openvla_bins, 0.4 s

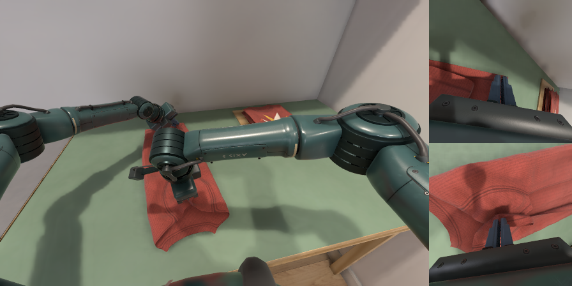R -78 124 476, -1 54 84, -37 -78 50, 4. L -171 -86 755, 32 14 94, 77 -61 -17, 4. Base. Head 11 39. Camera 439, 0 -78 -63

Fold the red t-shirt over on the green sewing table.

124 129 126 128 128 128 14 126 129 127 128 128 128 13 128 128 128 128 128
